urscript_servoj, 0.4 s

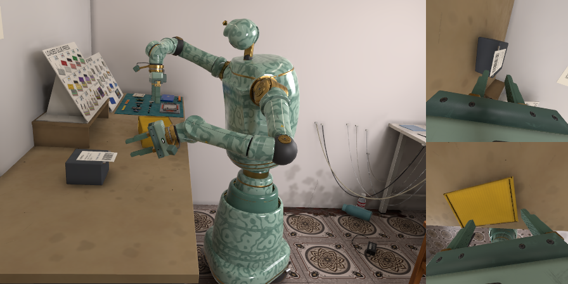R joints 126 35 -102 106 -97 95 -141, 482 -113 162, -1 14 -99, 0 -99 -14, 100. L joints 35 68 -28 117 -164 42 -55, 612 342 110, 92 -17 -35, 34 -7 94, 36. Torso joints 237. Base. Camera 681 1431 528, -28 -90 -33, -96 27 9
servoj([2.1914, 0.6146, -1.7787, 1.8443, -1.6896, 1.6632, -2.4690]) # right
rq_move(23) # right
servoj([0.6151, 1.1819, -0.4968, 2.0496, -2.8573, 0.7391, -0.9642]) # left
rq_move(172) # left
set_torso([0.237])
set_base([0.000, 0.000, 0.0000])

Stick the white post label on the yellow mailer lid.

servoj([2.1905, 0.6141, -1.7792, 1.8441, -1.6900, 1.6624, -2.4687]) # right
servoj([0.3700, 0.8867, -0.1695, 2.0094, -2.8545, 0.6997, -1.2804]) # left
set_base([0.000, 0.000, 0.0001])
